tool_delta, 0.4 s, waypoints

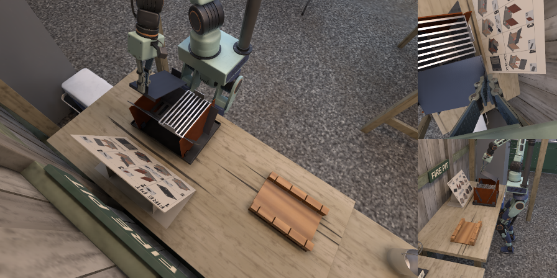R -200 588 487, -23 92 -31, -51 -39 -77, 3. Base. Camera 906, 5 90 44, 100 -6 0

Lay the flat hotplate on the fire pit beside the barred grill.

R503486559517500500497 B500500500
